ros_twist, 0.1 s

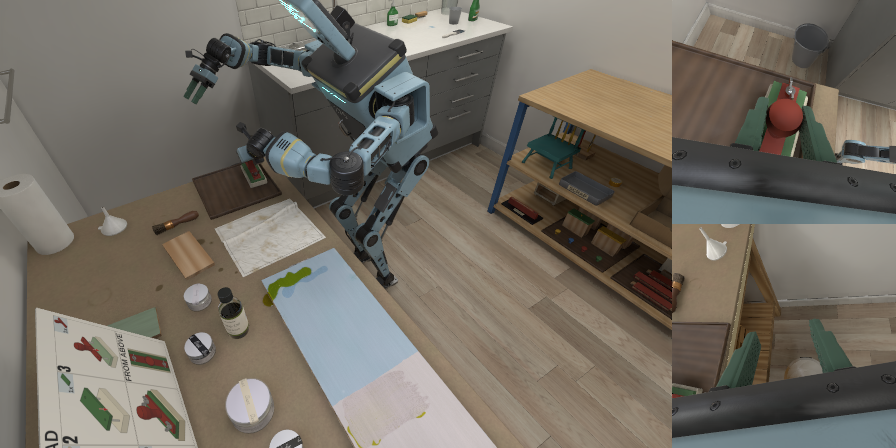R 606 -342 223, 75 15 -64, 20 -98 0, 54. L 518 -30 90, 3 -76 -64, -100 -4 0, 34. Base. Camera 833 1173 845, -35 -65 -68, -86 51 -4

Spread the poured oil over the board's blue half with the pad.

right_twist: {linear: {x: 0.000, y: 0.000, z: 0.000}, angular: {x: 0.00, y: 0.00, z: 0.00}}
right_gripper: {position: 0.054}
left_twist: {linear: {x: 0.000, y: 0.001, z: 0.119}, angular: {x: 0.00, y: 0.00, z: 0.00}}
left_gripper: {position: 0.000}
cmd_vel: {linear: {x: 0.000, y: 0.000}, angular: {z: 0.00}}
